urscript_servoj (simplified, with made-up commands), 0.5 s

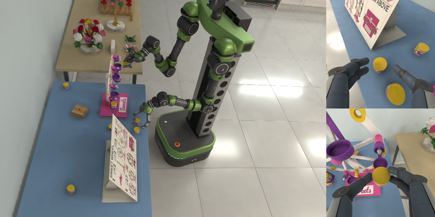R joints -14 13 143 11 -98 113, 552 -148 282, 70 -28 -66, -35 -93 3, 31, tips 0 -24 145, 12 24 146, -12 24 146. L joints -9 -7 120 1 -53 119, 571 219 62, 58 46 -67, 62 -78 0, 51, tips 0 35 145, 12 -33 146, -12 -34 147. Torso joints 470. Base. Camera 1037 1303 1495, -34 -59 -73, -92 38 13
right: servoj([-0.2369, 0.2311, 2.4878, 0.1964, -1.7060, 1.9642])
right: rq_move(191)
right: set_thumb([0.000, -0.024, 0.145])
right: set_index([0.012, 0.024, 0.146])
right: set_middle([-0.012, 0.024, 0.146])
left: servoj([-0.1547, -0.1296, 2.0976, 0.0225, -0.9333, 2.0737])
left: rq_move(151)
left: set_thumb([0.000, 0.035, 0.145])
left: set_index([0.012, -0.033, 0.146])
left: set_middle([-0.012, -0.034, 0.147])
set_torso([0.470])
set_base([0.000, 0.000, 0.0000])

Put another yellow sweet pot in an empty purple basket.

right: rq_move(221)
right: set_thumb([0.000, -0.014, 0.142])
right: set_index([0.012, 0.015, 0.144])
right: set_middle([-0.012, 0.015, 0.143])
left: servoj([-0.1155, -0.1187, 1.9936, 0.0699, -0.8402, 2.0197])
